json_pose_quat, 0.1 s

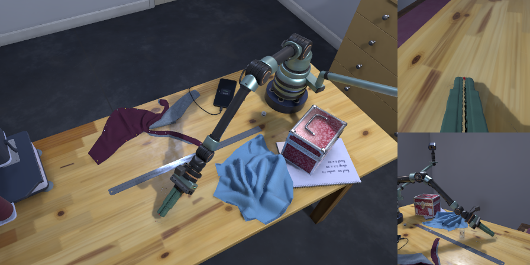R 686 253 788, 80 30 -52, 28 -95 -11, 3. Camera 806 680 1771, -30 -53 -79, -89 46 3
{"arm": {"position": [0.686, 0.253, 0.788], "rotation": [0.118, -0.867, -0.095, -0.475], "gripper": 0.003}}

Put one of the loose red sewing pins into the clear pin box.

{"arm": {"position": [0.679, 0.243, 0.790], "rotation": [0.110, -0.885, -0.092, -0.443], "gripper": 0.005}}
